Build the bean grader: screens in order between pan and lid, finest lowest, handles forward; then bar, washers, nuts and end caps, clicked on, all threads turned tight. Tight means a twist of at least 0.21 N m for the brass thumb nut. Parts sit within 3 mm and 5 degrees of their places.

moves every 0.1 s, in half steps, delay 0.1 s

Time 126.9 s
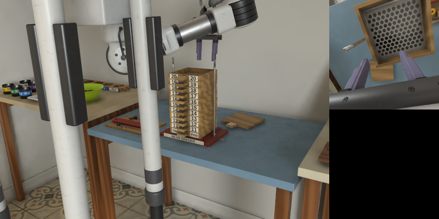C518 R545557583492599492424500565060e556509500

R567572544496508501500e503542550
R560582536496508501500e502546542
R556588531495508504500e500552542
R552590526495508504500e499554545
R549594523495506504500e496554542
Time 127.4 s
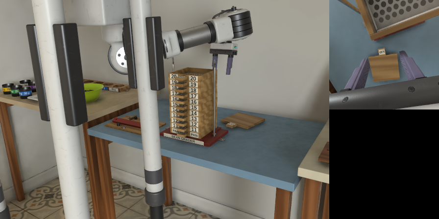C518 R561576594487598487428500570060e556521512

R543596521495506504500e493556539
R540600517497506503500e491558541
R531604508497506503500e492556531
R521604499499504503500e495556521
R509598490e499552503
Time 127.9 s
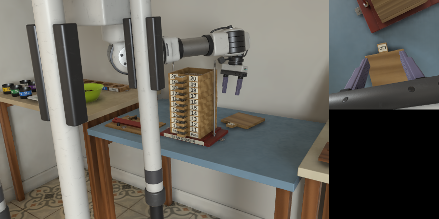C518 R571602598482597484432500574060e554536521

R498594484500502500500e500548489
R495574487e500536494
R495552493
R499528498
R499510498
